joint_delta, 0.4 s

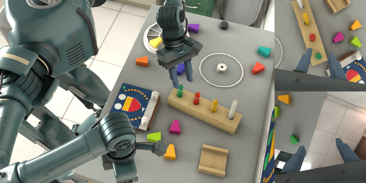R joints 116 74 -94 113 -75 104 9, 382 -344 961, 4 2 -100, 53 -85 1, 72. L joints 102 31 -93 117 82 -71 48, 432 18 899, 33 -28 -90, -65 -76 0, 39. Torso joints 259. Base. Camera 537 -687 1830, -19 55 -82, 94 33 -1

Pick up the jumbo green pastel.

R497502498502497496500500 L466498463508442533520500 T503
